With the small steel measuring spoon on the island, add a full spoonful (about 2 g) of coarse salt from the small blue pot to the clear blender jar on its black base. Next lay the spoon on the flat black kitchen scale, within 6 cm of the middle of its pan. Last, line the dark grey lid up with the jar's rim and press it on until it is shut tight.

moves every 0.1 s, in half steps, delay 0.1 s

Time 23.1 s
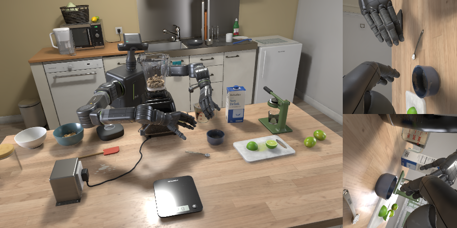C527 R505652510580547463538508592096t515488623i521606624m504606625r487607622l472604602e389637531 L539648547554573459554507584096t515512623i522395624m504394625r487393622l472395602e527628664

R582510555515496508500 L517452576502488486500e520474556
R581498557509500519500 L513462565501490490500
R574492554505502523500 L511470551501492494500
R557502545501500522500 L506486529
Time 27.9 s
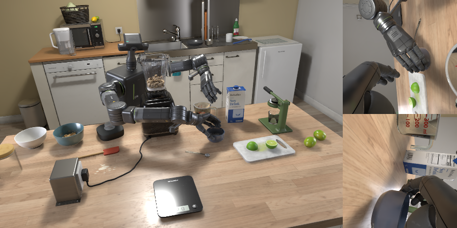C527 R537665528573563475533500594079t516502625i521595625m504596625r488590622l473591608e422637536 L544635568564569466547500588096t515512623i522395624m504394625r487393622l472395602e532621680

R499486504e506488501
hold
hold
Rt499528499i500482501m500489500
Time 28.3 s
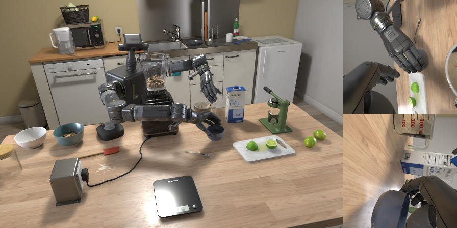C527 R537663528573563475533500594079t516502625i521595625m504596625r488590622l473591608e422634536 L545636568564569466547500588096t515512623i522395624m504394625r487393622l472395602e532622680

hold
hold
hold
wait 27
R482496490
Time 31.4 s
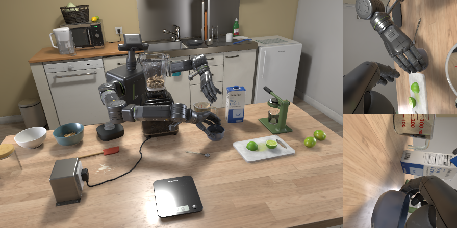C527 R537663528573563475533500594079t515502625i521595625m504596625r488590622l473591608e422634536 L544636568564569466547500588096t515512623i522395624m504394625r487393622l472395602e532622680

R462496475
R444496459
R435496453500502500500
R428496449e450500487
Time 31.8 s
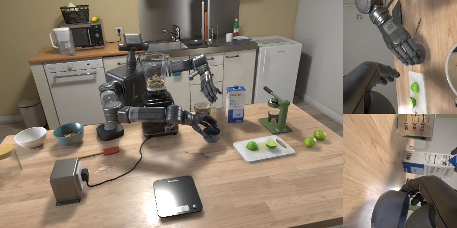C527 R530663522573563474533500594079t515502625i521595625m504596625r488590622l473591608e416636534 L545636568564569466547500588096t515512623i522395624m504394625r487393622l472395602e532622680

R426494446500502500500
R426494446498504500500
R424498448
R424496448500504502500e455500496
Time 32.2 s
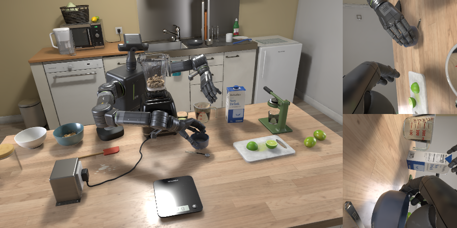C527 R516663511573563473535500594079t515502625i521595625m504596625r488590622l473591608e403636532 L544636568564569466547500588096t515512623i522395624m504394625r487393622l472395602e533622680

R424496448e456498500
R424494450500504500500e458502500
R422496448500506500500e460504500
R424496448500506500500e466502501
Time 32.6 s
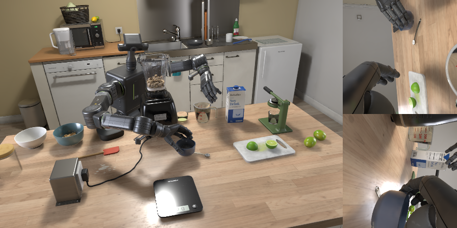C527 R497663498572564471538500593079t515502625i521595625m504596625r488590622l473591608e393637531 L544635568564569466547500588096t515512623i522395624m504394625r487393622l472395602e533622680

R422496450500506500500
R425496456500508500500
R432500459498508500500
R449510471
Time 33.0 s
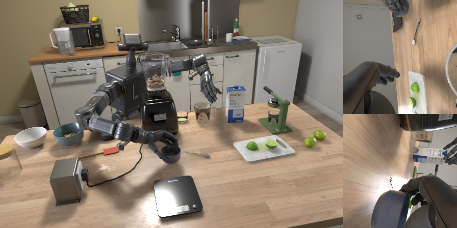C527 R480663486570563468542500591079t515502625i521595625m504596625r488590622l473591608e384637531 L544636568564569466547500588096t515512623i522395624m504394625r487393622l472395602e533622680

R472518486500502502500
R489518495
R498516502
R501512504
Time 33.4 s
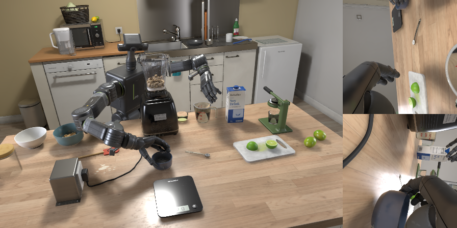C527 R473667481569564466544500590079t515502625i521595625m504596625r488590622l473591608e381639532 L544636568564569466547500588096t515512623i522395624m504394625r487393622l472395602e533622680

R501508504t500521500i499486501m501492500l500499501
Rt500507500i500495500m500497500l500500501
Rt500499500i500501500m500501500r500501500
Rt500499500r500502500l500501499
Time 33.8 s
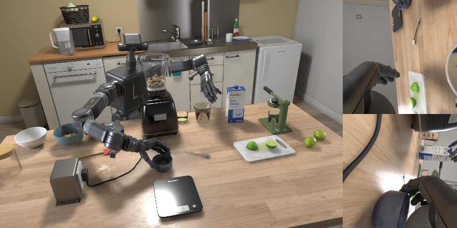C527 R473670481569564466544500590080t515501625i521595625m504596625r488590622l472591608e381640532 L544636568564569466547500588096t515512623i522395624m504394625r487393622l472395602e533622680

Rt500499500i500502500m500502500r500503500l500504499
Rt499499500i500502500m500503500r500503500l500505498
Rt499495500i500505500m500506500r500507500l500508497
Rt499489498i500506500m500508500r500511500l500510495
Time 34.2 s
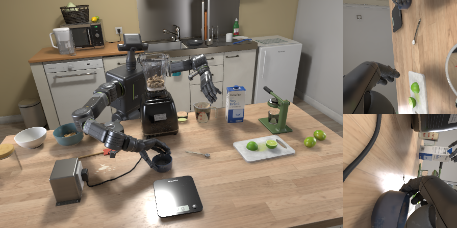C527 R473670481569564466544500590085t516498625i521597625m504599625r488593622l473593608e381640532 L544635568564569466547500588096t515512623i522395624m504394625r487393622l472395602e533622680

Ri500505499l499511495
Ri500504499r500507500
Rt500498500r500504500l499503498
hold
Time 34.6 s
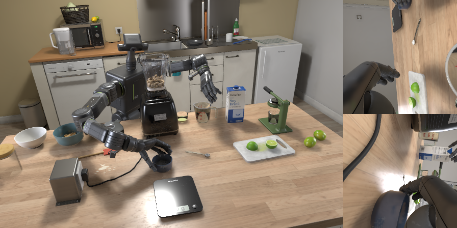C527 R473670481569564466544500590096t515488623i521603625m504606625r487604622l472604602e381640532 L544636568564569466547500588096t515512623i522395624m504394625r487393622l472395602e533622680

hold
hold
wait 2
R499496504
R497488505
